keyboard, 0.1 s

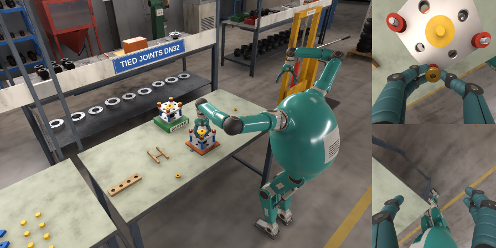R 751 891 1823, 1 100 0, 100 -1 -3, 121, tips 0 -70 145, 12 68 146, -12 68 147. L 55 973 1264, 0 100 1, 100 0 4, 18, tips 0 18 144, 12 -17 146, -12 -18 146. Base. Camera 1111, -3 57 82, 100 5 0

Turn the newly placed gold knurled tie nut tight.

R> x1 L> e2 x15
